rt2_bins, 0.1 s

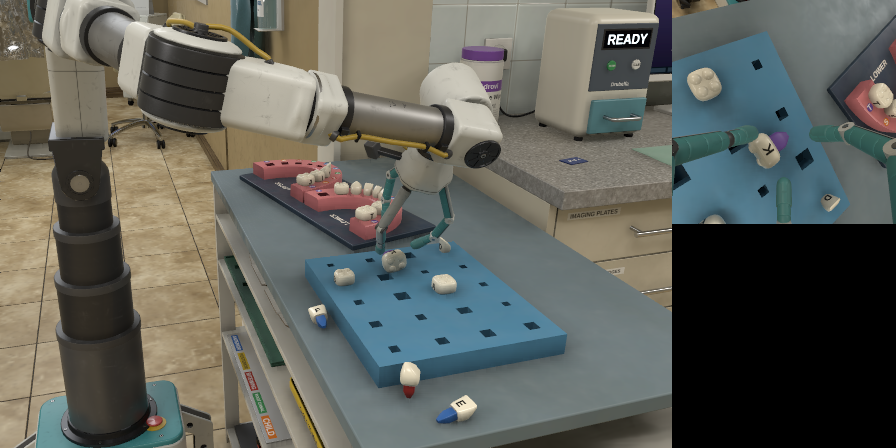R 485 -362 89, -5 50 -87, 83 50 25, 57, tips 0 -35 200, 30 18 200, -30 17 199. Base. Camera 66 -1328 527, 29 88 -37, 95 -31 2

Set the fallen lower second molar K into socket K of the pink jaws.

0 128 128 120 128 128 127 172 128 128 128 128 128 128 128 128 128 128 128 128
